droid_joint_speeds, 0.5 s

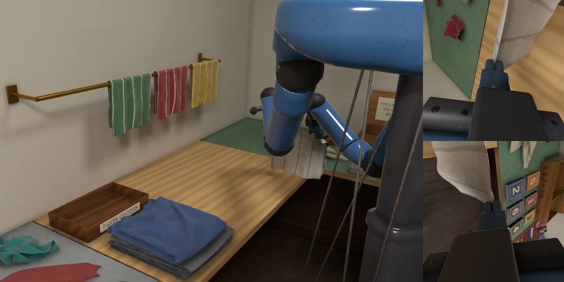R joints -19 15 108 -37 -100 -41, 579 -185 250, 46 -46 -76, 54 -53 65, 2. L joints -19 35 75 17 -74 -115, 707 -61 250, 46 -46 -76, -55 52 -65, 2. Torso joints 751. Base. Camera -800 709 769, 90 -28 -33, -29 -96 2

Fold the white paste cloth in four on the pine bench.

[-0.06, 0.28, -0.50, -0.05, 0.11, 0.22, 1.00, 0.14, 0.30, -0.61, 0.19, 0.24, -0.33, 1.00, 0.000, 0.000, 0.000, 0.000]
